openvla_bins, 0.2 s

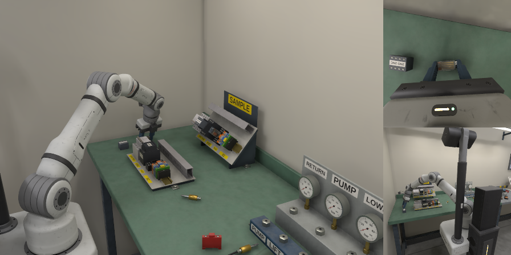R -212 53 1762, -23 75 62, 76 -26 60, 46. Base. Camera 1595, -1 -93 -37

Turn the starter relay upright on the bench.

128 128 128 128 128 128 141 128 128 128
